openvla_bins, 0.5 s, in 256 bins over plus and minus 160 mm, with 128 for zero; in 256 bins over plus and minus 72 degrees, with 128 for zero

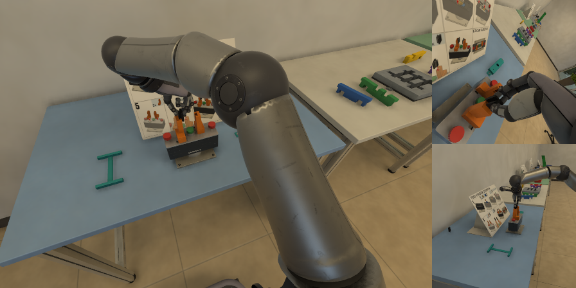R -101 -95 540, 0 66 76, 93 -27 24, 8, tips 13 27 104, 20 48 105, 5 48 105, -9 36 46. Base. Head -20 49. Camera 538, 0 -66 -75

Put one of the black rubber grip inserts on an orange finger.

127 133 134 128 128 128 0 127 126 128 128 129 128 128 129 128 128 128 128 128 128 128 128 128
